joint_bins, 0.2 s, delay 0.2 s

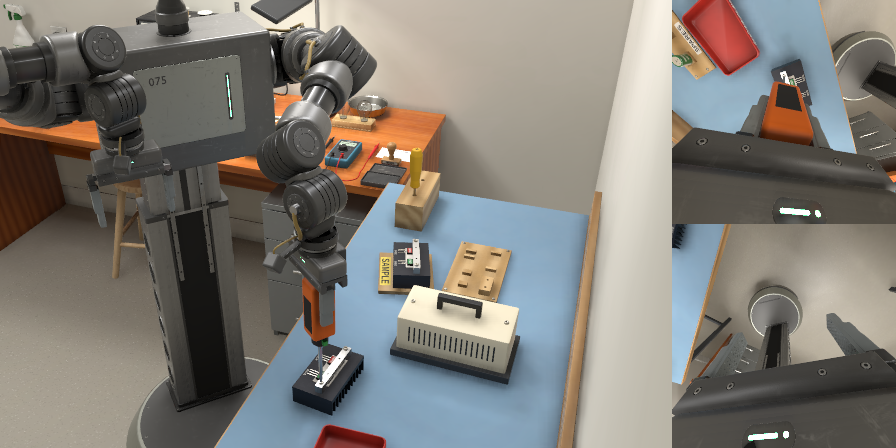R joints 118 29 -86 142 -80 28 -153, 346 -173 308, 0 0 -100, 0 -100 0, 110. L joints 109 -7 -128 57 -65 37 -109, 634 48 215, 1 0 -100, -100 -7 -1, 42. Torso joints 806. Base. Camera 1475 -312 941, -77 36 -52, 43 90 -1

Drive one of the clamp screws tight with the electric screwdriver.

128 128 128 128 128 128 128 255 128 128 128 128 128 128 127 74 128 128 128 128
